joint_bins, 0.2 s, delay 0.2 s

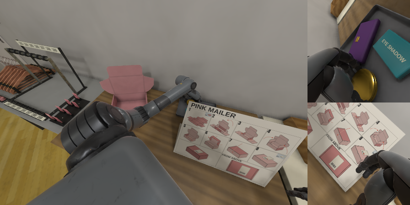R joints -15 36 16 138 69 -79 -25, 430 -279 917, 12 13 -98, 69 70 18, 73, tips 17 2 123, 28 92 125, 6 91 125, -17 91 121. L joints 27 25 -6 81 47 -71 -52, 664 272 802, 19 13 -97, -55 83 0, 64, tips 17 -7 123, 27 -88 124, 6 -86 125, -16 -85 121. Torso joints 630. Base. Head 49 48. Camera 101 59 1383, 44 51 -74, 76 -65 0

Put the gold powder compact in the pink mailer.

128 128 128 128 128 128 128 194 128 128 128 128 128 128 128 128 128 128 128 128 128 128 128 129 128 128 128 123 129 121 127 127 133 128 128 131 127 128 128 128 128 128 128 128 128 128
